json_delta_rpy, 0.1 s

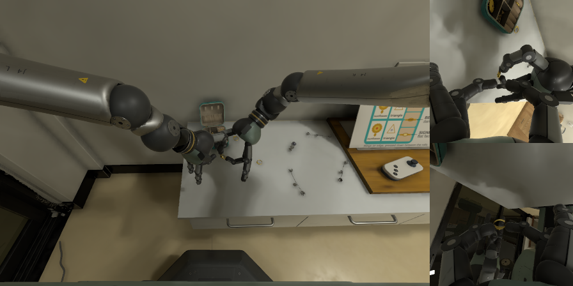R 473 -26 95, -45 65 -61, -64 -71 -28, 16, tips 0 -19 129, 23 92 137, 0 14 130, -23 91 138. L 466 -9 125, 36 -50 -78, 44 -65 62, 12, tips 0 16 129, 23 -103 129, 0 -14 131, -23 -103 129. Base. Head 0 50. Camera 131 0 578, 64 0 -77, 0 -100 0

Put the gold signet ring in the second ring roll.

{"right": {"grip": 0.00}, "left": {"position": {"x": -1.0, "y": 0.1, "z": -4.0}}}
